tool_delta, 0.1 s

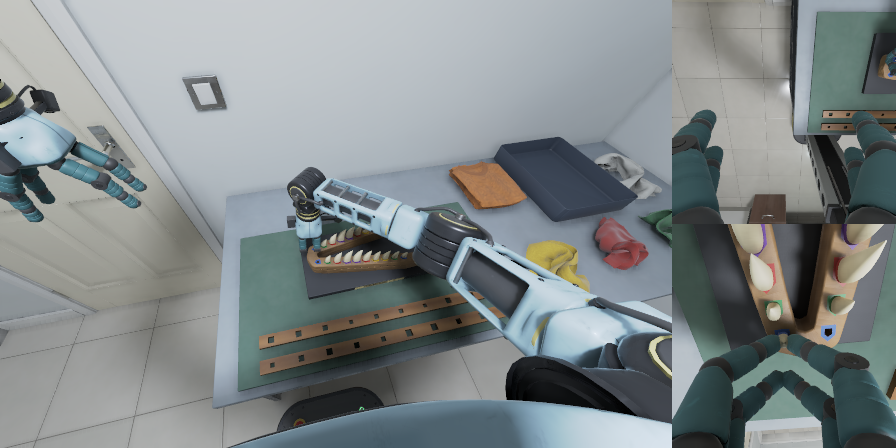R -76 606 395, -6 100 -3, 15 -2 -99, 2, tips 19 -9 131, 19 9 131, -19 4 130, -19 -6 130. L -380 282 268, 0 100 0, 98 0 21, 112, tips 19 66 131, 19 -66 131, -19 -66 131, -19 66 131. Base. Head -12 52. Camera 712, 0 79 61, 100 0 0

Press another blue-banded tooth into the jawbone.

R501500512500500500498t500521488i500466477m500471479r500529480 L500500500 B500500500
